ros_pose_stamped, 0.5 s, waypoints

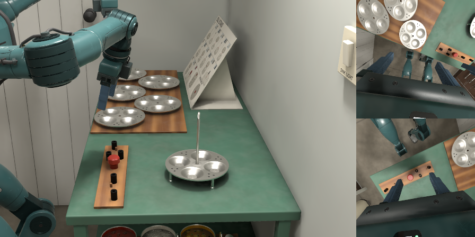R 387 -145 200, -20 19 -96, 37 93 10, 70. L 424 123 302, 0 0 -100, 0 -100 0, 110. Base. Camera 305 -1276 628, 22 89 -40, 97 -23 2
right_pose: {position: {x: 0.3866, y: -0.1449, z: 0.2004}, orientation: {x: -0.179, y: -0.974, z: -0.075, w: 0.118}}
right_gripper: {position: 0.0698}
left_pose: {position: {x: 0.4244, y: 0.1225, z: 0.3015}, orientation: {x: 1.000, y: 0.001, z: 0.001, w: 0.000}}
left_gripper: {position: 0.1100}
base: {forward: 0.0000, left: 0.0000, turn_left: 0.000}

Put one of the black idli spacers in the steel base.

right_pose: {position: {x: 0.4095, y: -0.0822, z: 0.0905}, orientation: {x: -0.458, y: -0.816, z: -0.196, w: 0.292}}
right_gripper: {position: 0.0318}
left_pose: {position: {x: 0.4243, y: 0.1226, z: 0.3015}, orientation: {x: 1.000, y: 0.001, z: 0.001, w: 0.000}}
base: {forward: -0.0002, left: 0.0002, turn_left: 0.000}
